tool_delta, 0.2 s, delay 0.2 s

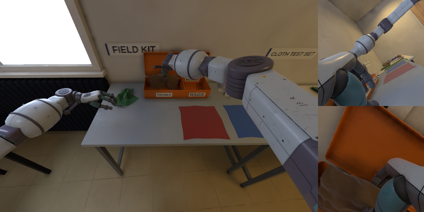R 47 512 855, 0 99 17, -1 -17 99, 41, tips 21 29 153, 30 89 155, 6 91 155. L -301 514 518, 69 72 10, -71 70 -10, 30, tips 21 -33 153, 30 -83 154, 6 -83 154. Base. Head 0 45. Camera 1449, 0 71 71, 100 0 0

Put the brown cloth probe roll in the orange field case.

R501500508502499500485t502524494i500484496m500492498 L500500500500500500501t500500500i500501500m500500500 B500500500
